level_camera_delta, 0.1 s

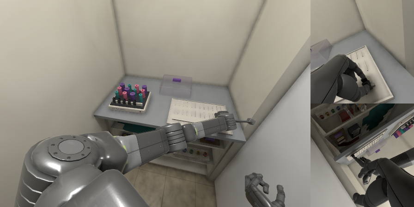R 387 496 157, 78 0 63, -57 42 71, 37, tips 15 20 124, 23 73 126, 7 73 125, -10 40 66, -21 39 60. L 422 609 517, 31 94 14, -19 20 -96, 6, tips 15 -32 124, 16 -62 125, 6 -43 74, -10 -40 66, -22 -39 60. Base. Head 44 41. Camera 657, 0 65 76, 100 0 0

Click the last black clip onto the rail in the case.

R500500500500500500501t500500500i500501500m500500500r500500500l500500499 L500500500500500500495t500496500i500504500m500500499r500500500l500500500 B500500500
